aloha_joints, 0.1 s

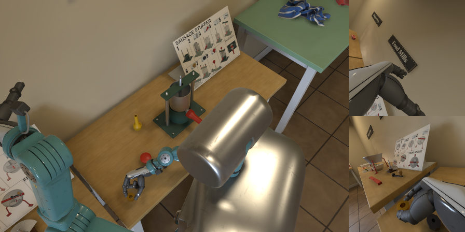R joints 3 15 -31 88 61 -30 11, 387 0 822, -10 80 -59, 99 12 -1, 16, tips 15 24 124, 15 65 125, 6 45 62. L joints 90 3 -8 102 17 -106 104, 541 132 1561, 64 -76 -11, -75 -65 14, 96, tips 15 12 123, 21 -106 124, 4 -106 125. Torso joints 395. Base. Camera 44 336 2048, 23 -52 -82, -92 -40 0
[1.577, 0.059, -0.147, 1.781, 0.303, -1.843, 1.808, 1.00, 0.015, 0.012, 0.123, 0.021, -0.106, 0.124, 0.004, -0.106, 0.125, 0.059, 0.262, -0.536, 1.541, 1.060, -0.519, 0.186, 0.17, 0.015, 0.024, 0.124, 0.015, 0.065, 0.125, 0.006, 0.045, 0.062, 0.395, 0.000, 0.000, 0.000]

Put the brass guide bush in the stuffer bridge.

[1.577, 0.059, -0.147, 1.782, 0.303, -1.844, 1.808, 1.00, 0.015, 0.012, 0.123, 0.021, -0.106, 0.124, 0.004, -0.106, 0.125, -0.028, 0.297, -0.429, 1.756, 0.878, -0.624, 0.406, 0.01, 0.016, 0.040, 0.120, 0.017, 0.050, 0.121, 0.006, 0.045, 0.062, 0.395, 0.000, 0.000, 0.000]
